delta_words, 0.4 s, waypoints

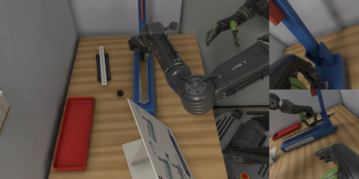R 330 707 809, -24 47 -85, -94 10 32, 96, tips 15 -12 123, 21 106 124, 4 106 125, -13 107 122, -28 104 102. L 1 745 798, 1 100 1, 49 0 -87, 23, tips 15 -26 124, 25 -63 126, 6 -65 126, -10 -40 66, -22 -39 60. Base. Camera 839, -4 78 63, 100 5 0

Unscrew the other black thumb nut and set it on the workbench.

R right 0 tipaway 0t500500500 L down 1 ccw 5 close 17t500491498i498509497m500506497r500500497l501499498 B500500500
